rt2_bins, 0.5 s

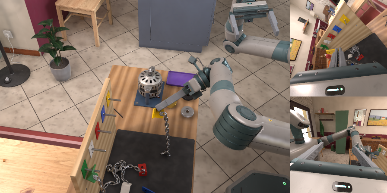R 382 -131 538, -16 98 -7, 98 15 -13, 128. L 696 121 343, 77 45 -46, -2 -70 -71, 3. Base. Camera 608 865 1203, 13 -67 -73, -98 -19 0

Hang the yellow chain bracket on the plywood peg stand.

0 128 128 128 128 128 128 0 172 97 172 198 126 132 255 128 128 128
